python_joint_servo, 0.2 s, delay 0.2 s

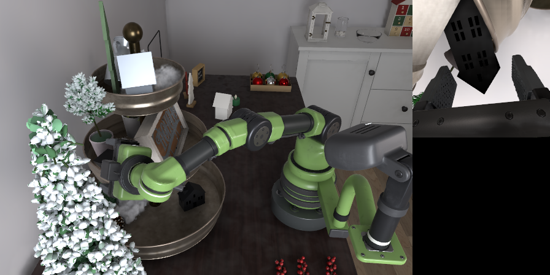R joints -44 65 36 -101 102 6, 439 197 1045, 67 -65 -37, 9 57 -82, 79. Camera 204 700 1468, 8 -82 -57, -100 -9 -1
arm.servo_j([-0.773, 1.129, 0.633, -1.755, 1.777, 0.108])
arm.gripper.move(0.079)

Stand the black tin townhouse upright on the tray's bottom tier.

arm.servo_j([-0.768, 1.133, 0.627, -1.752, 1.771, 0.107])
arm.gripper.move(0.074)
